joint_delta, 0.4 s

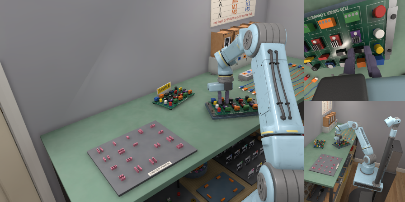R joints 42 42 11 82 -31 81 160, 509 -318 41, -17 10 -98, 53 85 0, 20. Torso joints 436. Base. Camera -110 469 577, 75 -47 -47, -57 -82 -8

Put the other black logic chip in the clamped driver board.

R500500499499500501499515 B500500500
